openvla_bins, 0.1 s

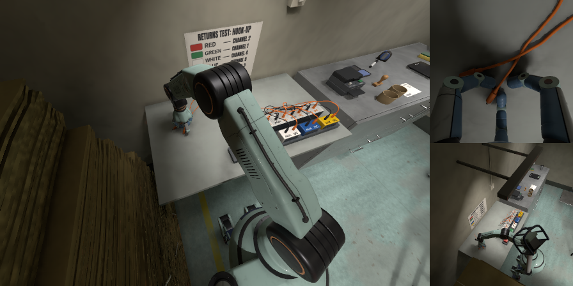R -165 -87 810, 0 53 85, 100 7 -4, 22, tips 0 -19 132, 17 10 132, -16 9 133. Base. Camera 1503, 0 -53 -85

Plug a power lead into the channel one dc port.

128 130 128 128 128 128 40 128 128 128 128 128 128 128 128 128 128 128 128
